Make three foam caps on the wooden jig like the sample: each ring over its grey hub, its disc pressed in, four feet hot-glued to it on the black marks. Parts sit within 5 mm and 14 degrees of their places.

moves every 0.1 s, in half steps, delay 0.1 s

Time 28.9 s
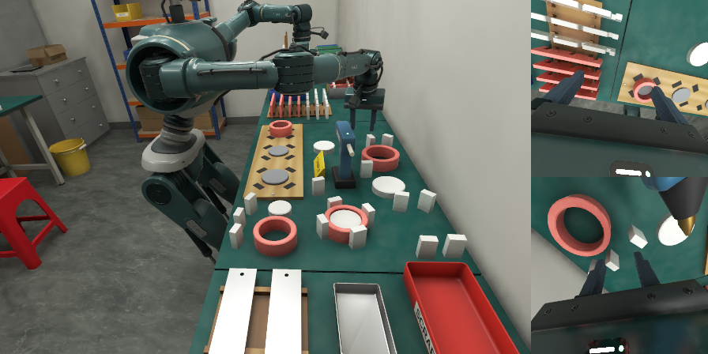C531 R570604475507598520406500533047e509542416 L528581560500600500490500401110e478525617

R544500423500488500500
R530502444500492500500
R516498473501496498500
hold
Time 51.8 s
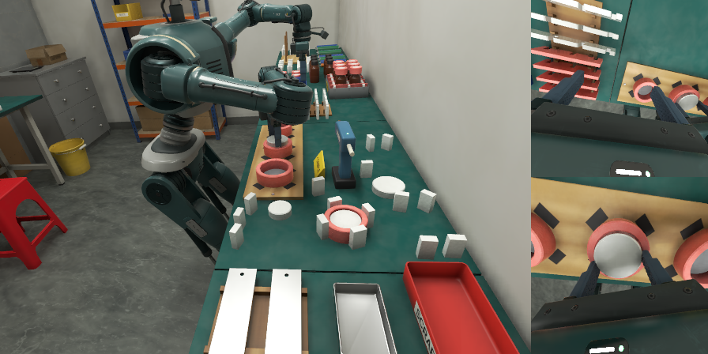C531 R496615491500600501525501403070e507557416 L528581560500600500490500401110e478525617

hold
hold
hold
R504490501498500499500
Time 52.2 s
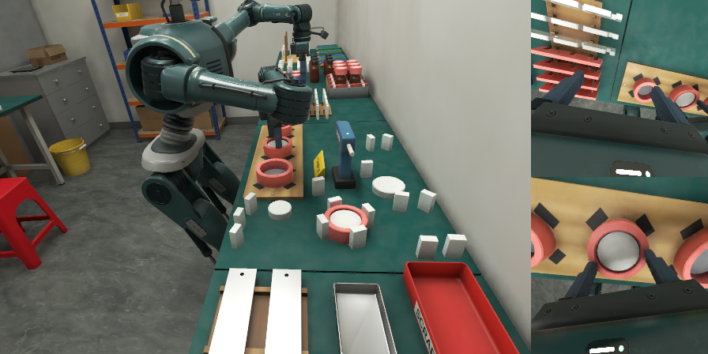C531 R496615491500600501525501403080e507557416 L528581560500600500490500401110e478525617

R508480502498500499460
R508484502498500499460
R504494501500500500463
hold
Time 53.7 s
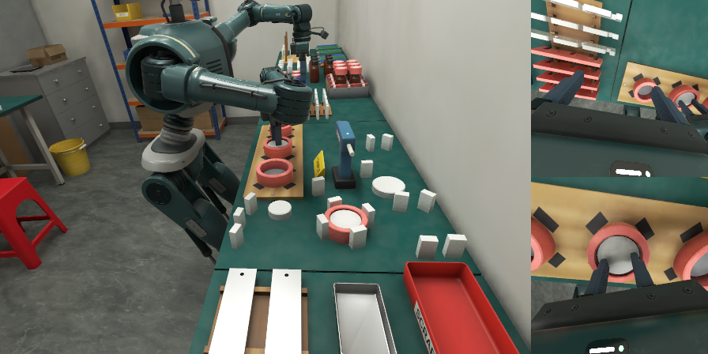C531 R497617492500600500525500403037e507558417 L528581560500600500490500401110e478525617

R500516500
R500514500
R500514500
hold
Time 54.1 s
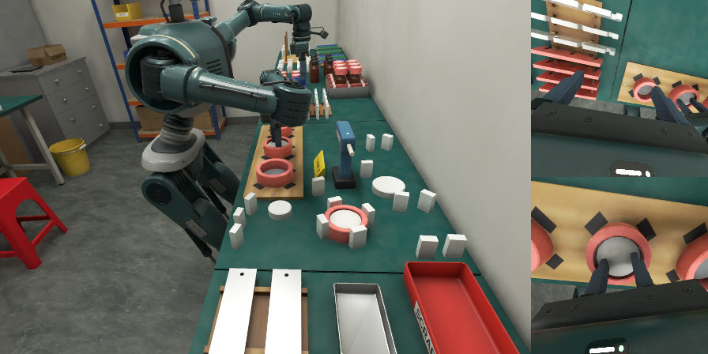C531 R497618492500600501525501403037e507559416 L527581559500600500490500401110e478525617

hold
R500482500
R500452500
R499434502
R500440500
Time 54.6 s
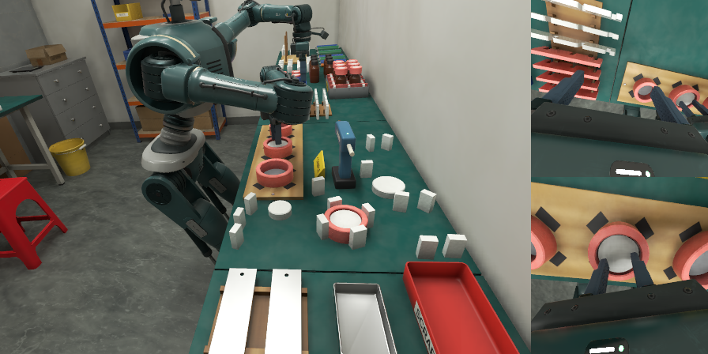C531 R497611492500600500525500403037e508554417 L528581560500600500490500401110e478525617

R500464500
hold
hold
hold
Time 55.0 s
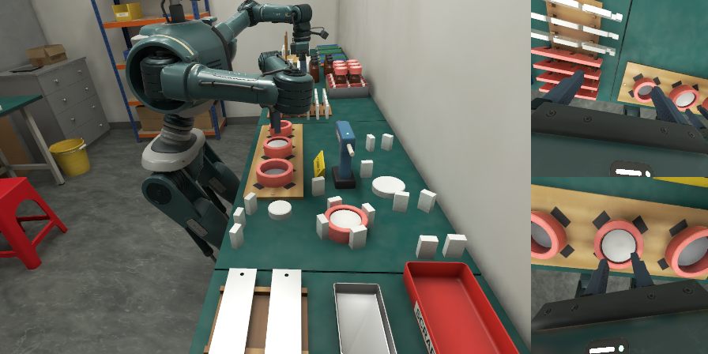C531 R497605492500600500525500403037e508552417 L528581560500600500490500401110e478525617

B500499500
R500500500 B500495500
B501489500
B502484501
B503479501
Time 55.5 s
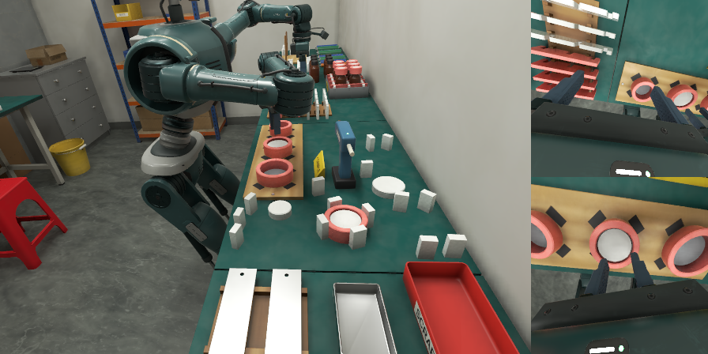C531 R497605488500600500525500403037e508552413 L527581555500600500490500401110e478525613

B503475501
B503472501
B503469502
B504467502
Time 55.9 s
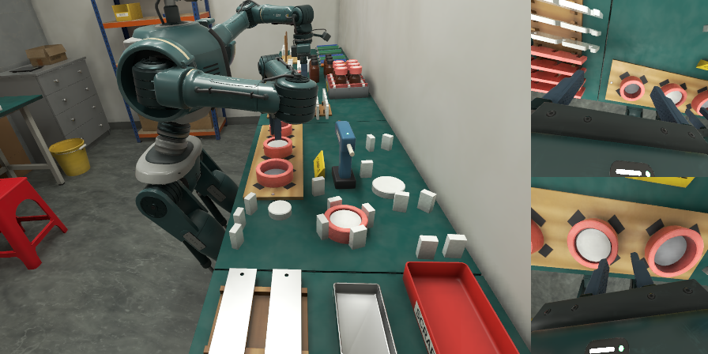C531 R497605475500600500526500403037e508552401 L527581544500600500490500400110e478525600

B504465502
B504465501
B504465501
B504467502
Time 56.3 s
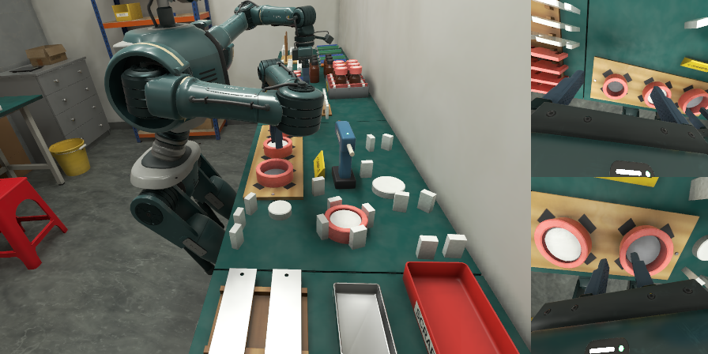C531 R497605460500600500526500403037e509552385 L527581528500600500491500400110e477525585

B503469502
B503471501
B503474501
B502479501
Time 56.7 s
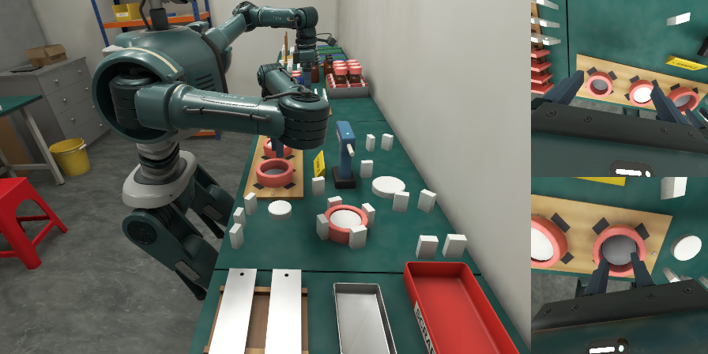C531 R497605447500600500527500404037e509552372 L527581515500600500491500400110e477525572

B502484501
B501489500
B501494500
hold
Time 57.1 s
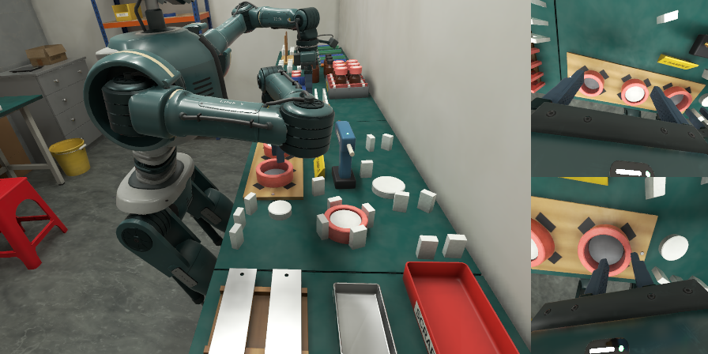C531 R497605441500600500527500404037e510552367 L527581510500600500491500400110e477525566

hold
hold
hold
hold
R519500478501504498493 L522500479500496500492
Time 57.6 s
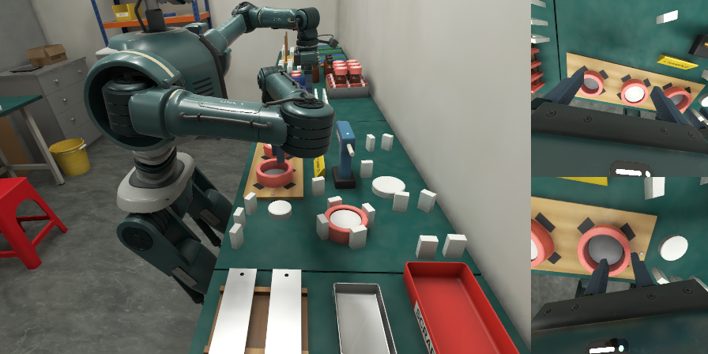C531 R497605442500600500527500404037e510552367 L527581510500600500491500400110e477525567

R540500455502508494500 L548500455500492500500
R558500435502512492500 L568500434500488500500
R567500425503514490500 L580502423500484500500
R571500418501516488500 L587502419500484500500e587468412
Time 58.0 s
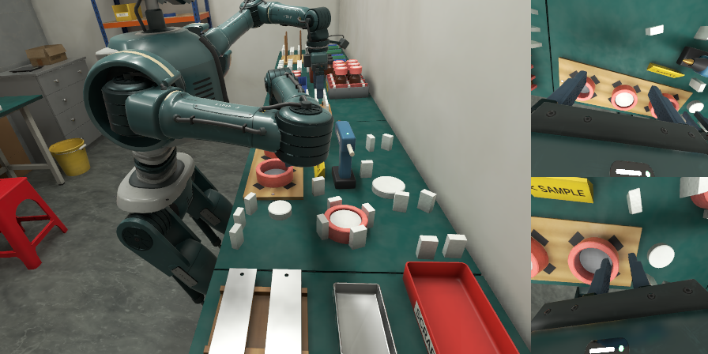C531 R507605431505600501520500402030e505551352 L538581499500600500499500400102e493518554

R574500415501516488500 L588502415498484499500e580476406
R576500413501516490500 L587504412498482499500
R576500413501516490500 L583508411498482499500
R574500415499516487500 L575514409500480500500
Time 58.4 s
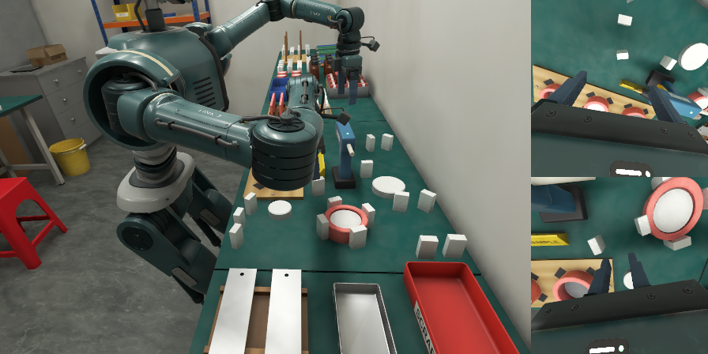C531 R524605412513599502508501400030e496549337 L558582480499600500512500401102e509515532

R574500415499516487500 L566522404501478498500
R574500415499516487500 L555532399501476498500
R574500415499514489500 L544542396498474499500
R574500413499516489500 L527552395498472499500e525536391
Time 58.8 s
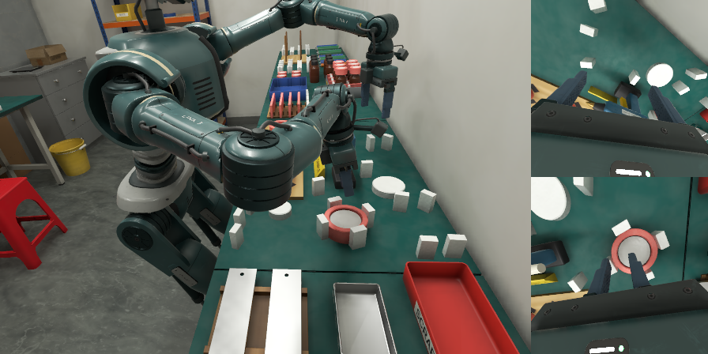C531 R541605393522598499495500400030e488548328 L571588458499600500529501404102e520522508

R573500417499516487500 L514558398501472498500
R571498418497514487500 L502562403501472498500
R565500425497514489500 L491562412500474500500
R552500440498512491500e497496497 L488554430498478499500
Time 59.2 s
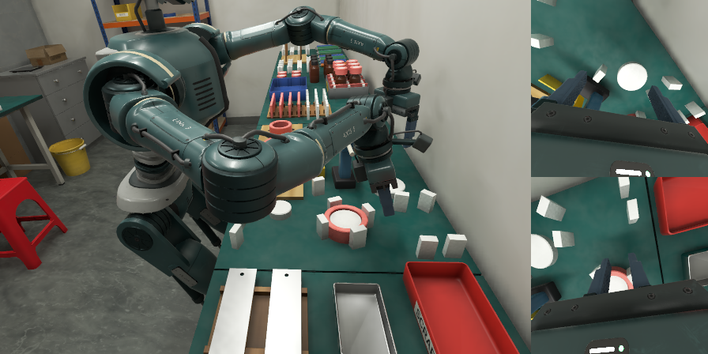C531 R557605374530595495484500401030e485549325 L573601436499600501548501412102e521532486

R537500456500508494500e502494501 L489540449498484499500
R519498476499504498500 L494520476
L498506493500498500500
hold
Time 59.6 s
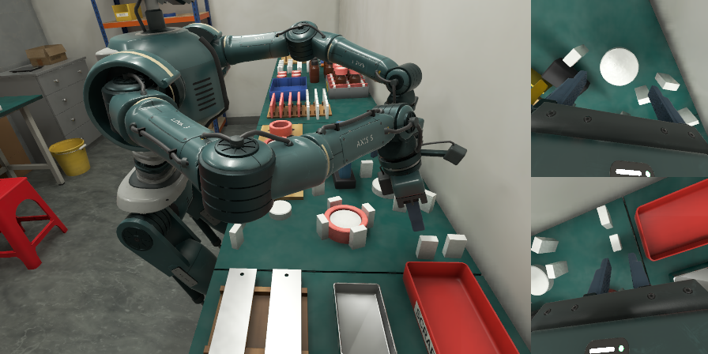C531 R564605366533594493479500402030e485548325 L571609427500600500557500418102e521536480

R499500502
hold
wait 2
R499502502
hold
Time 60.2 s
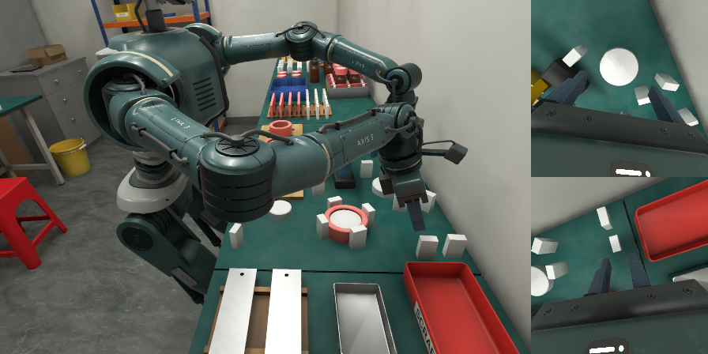C531 R564605366533594493479500402030e485548325 L571608427500600500557500418102e521536480

hold
hold
L502528501
L501558502
L499572502
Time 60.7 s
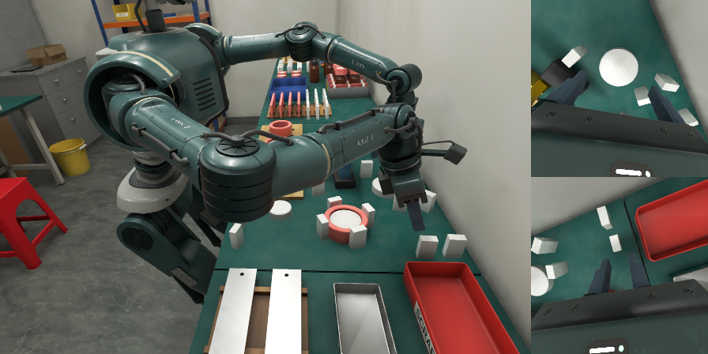C531 R564605367533594493479500402030e485548325 L571613427500600500557500418102e521540479

L502570501501500498500
L500560500
L500544500
L502522501
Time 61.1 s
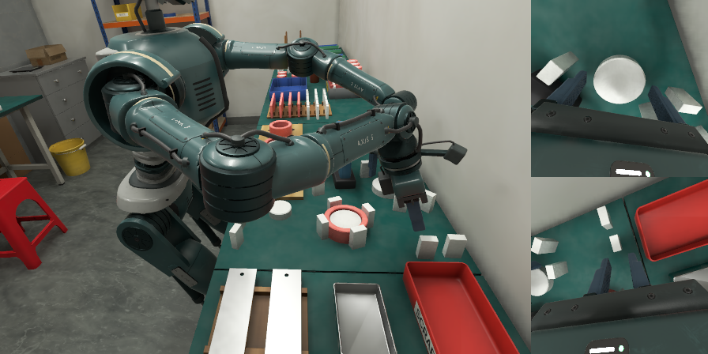C531 R564605366533594493479500402030e485548325 L571627427500600500557500418102e520548477

hold
L500500500
hold
L500500500500500500463
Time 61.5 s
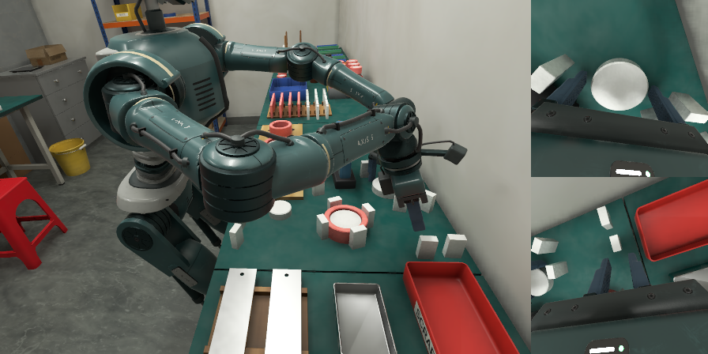C531 R564605367533594493479500402030e485548325 L571628427500600500557500418102e520549476

hold
hold
hold
hold
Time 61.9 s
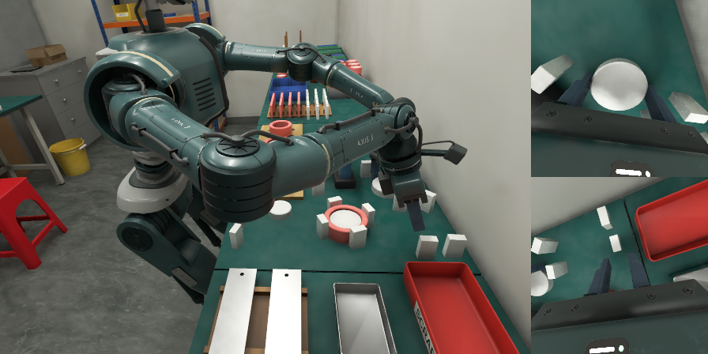C531 R564605366533594493479500402030e485548325 L571628427500600500557500418081e520549476

hold
hold
hold
hold
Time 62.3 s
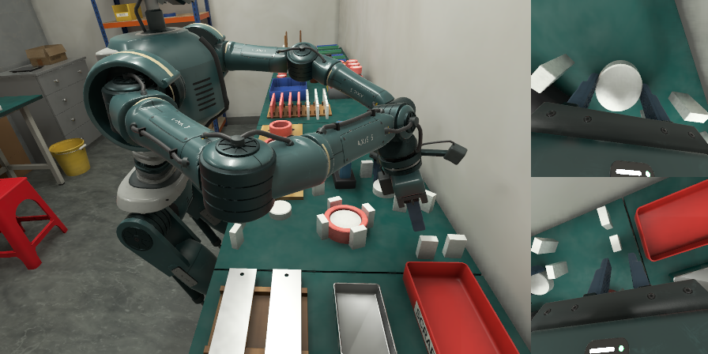C531 R564605366533594493479500402030e485548325 L571628427500600500557500418067e520549476

hold
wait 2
L500470500
L500436500
R500498500 L500404500
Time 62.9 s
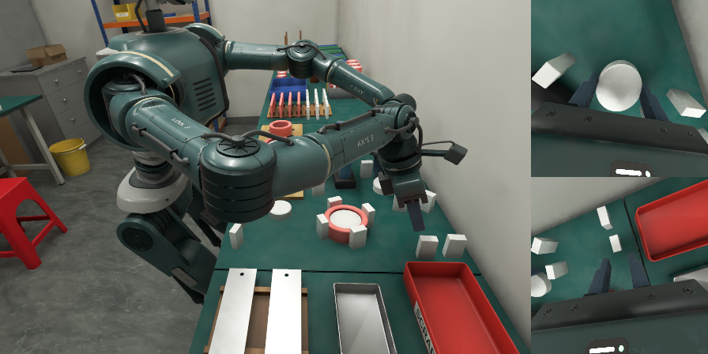C531 R564605367533594493479500402030e485548325 L571622427500600500557500417067e521544478

L498388499
L498380499e495422511
L498380501501500498500e494426507
L493380502503500497500
